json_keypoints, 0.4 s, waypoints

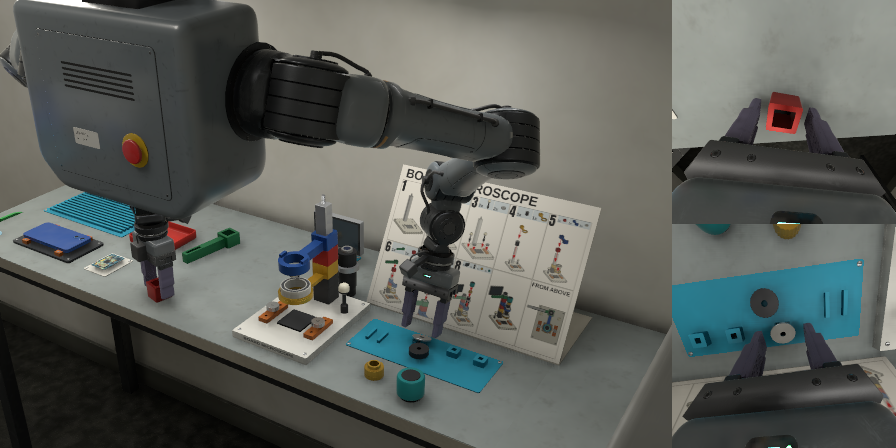R 412 -231 36, -23 5 -97, -5 100 6, 54. L 267 332 24, -1 0 -100, -28 -96 0, 62. Base. Camera -789 -844 914, 74 50 -44, 55 -83 -2
{"right": {"points": [439.7, -236.8, 152.2, 413.3, -267.7, 33.4, 410.0, -194.1, 37.9]}, "left": {"points": [267.7, 331.5, 143.6, 255.3, 292.4, 23.5, 278.2, 371.6, 23.6]}, "base": [0.0, 0.0, 0.000]}

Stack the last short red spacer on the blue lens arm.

{"right": {"points": [439.8, -236.7, 152.2, 413.4, -267.6, 33.4, 410.0, -194.1, 38.0]}, "left": {"points": [267.4, 331.8, 139.1, 259.8, 308.5, 19.0, 273.5, 356.0, 19.1]}, "base": [0.1, 0.0, 0.000]}
